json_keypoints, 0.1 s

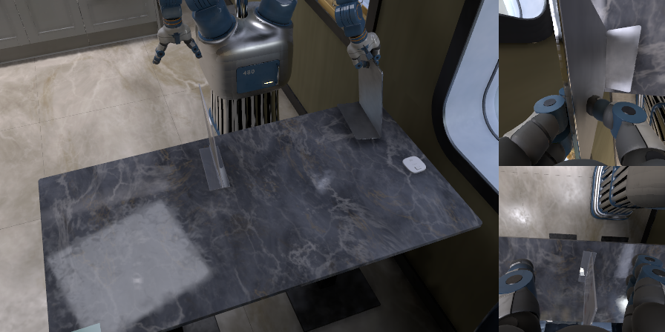R 270 -330 1094, 0 0 -100, 0 100 0, 115, tips 0 -72 116, 15 70 117, -15 70 117. L 475 303 1052, 7 49 -87, -12 -86 -49, 0, tips 0 15 113, 15 -5 118, -15 -4 118. Camera 1665 -567 2009, -65 23 -72, 34 94 0
{"right": {"points": [270.3, -330.0, 1214.1, 270.1, -397.3, 1094.1, 270.1, -262.7, 1094.1], "thumb": [0.0, -71.7, 115.7], "index": [15.3, 70.4, 117.4], "middle": [-15.3, 70.4, 117.4]}, "left": {"points": [466.8, 243.9, 1155.9, 473.6, 294.1, 1046.7, 476.0, 311.4, 1056.6], "thumb": [0.0, 15.5, 113.4], "index": [15.1, -4.5, 117.7], "middle": [-15.3, -4.1, 117.7]}}

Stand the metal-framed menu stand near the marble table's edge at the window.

{"right": {"points": [269.6, -330.1, 1214.2, 269.6, -397.4, 1094.2, 269.6, -262.8, 1094.2]}, "left": {"points": [470.1, 287.5, 1157.6, 470.9, 339.1, 1048.8, 471.2, 356.4, 1058.9], "thumb": [0.0, 0.0, 102.8], "index": [15.1, 12.0, 105.5], "middle": [-15.2, 11.8, 106.0]}}
